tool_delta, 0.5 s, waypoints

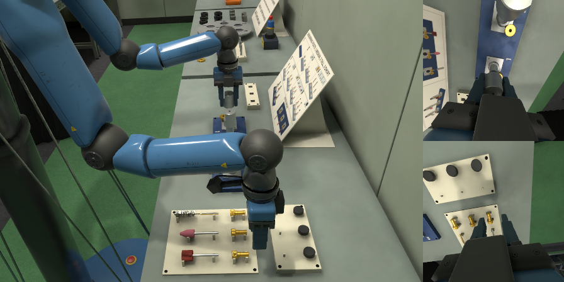R 69 589 491, 0 100 0, -1 0 -100, 36. L 30 587 1077, 0 100 0, -100 0 2, 38. Base. Camera 707, -3 57 82, 100 5 0

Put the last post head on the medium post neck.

R500500500 L500500505500500500462 B500500500
